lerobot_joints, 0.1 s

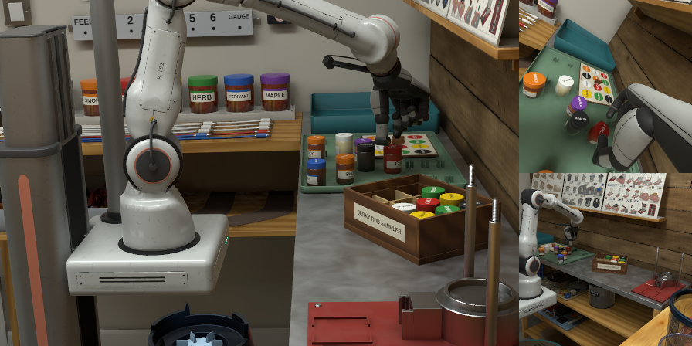R joints -11 5 109 29 55 -92, 560 227 72, 3 5 -100, 46 89 6, 24, tips 23 35 155, 23 99 157, 9 62 105, -14 57 94, -30 56 84. Torso joints 368. Base. Camera 410 -1591 509, -8 96 -26, 100 7 -4
{"j1.pos": -10.8, "j2.pos": 4.7, "j3.pos": 109.5, "j4.pos": 28.9, "j5.pos": 55.4, "j6.pos": -91.7, "grip.pos": 18, "thumb_x.pos": 23.3, "thumb_y.pos": 34.6, "thumb_z.pos": 155.1, "index_x.pos": 23.5, "index_y.pos": 98.9, "index_z.pos": 156.7, "middle_x.pos": 8.8, "middle_y.pos": 61.6, "middle_z.pos": 105.2, "ring_x.pos": -13.8, "ring_y.pos": 56.8, "ring_z.pos": 93.6, "little_x.pos": -30.2, "little_y.pos": 55.6, "little_z.pos": 84.3, "t1.pos": 368.3, "forward.pos": 0.0, "left.pos": 0.0, "turn_left.pos": 0.0}

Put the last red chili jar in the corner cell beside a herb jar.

{"j1.pos": -10.8, "j2.pos": 5.2, "j3.pos": 110.6, "j4.pos": 30.6, "j5.pos": 53.9, "j6.pos": -93.0, "grip.pos": 18, "thumb_x.pos": 23.1, "thumb_y.pos": 34.2, "thumb_z.pos": 155.1, "index_x.pos": 23.3, "index_y.pos": 99.0, "index_z.pos": 156.6, "middle_x.pos": 8.8, "middle_y.pos": 61.6, "middle_z.pos": 105.3, "ring_x.pos": -13.9, "ring_y.pos": 56.5, "ring_z.pos": 93.6, "little_x.pos": -29.9, "little_y.pos": 55.6, "little_z.pos": 84.4, "t1.pos": 368.3, "forward.pos": -0.1, "left.pos": 0.0, "turn_left.pos": 0.0}
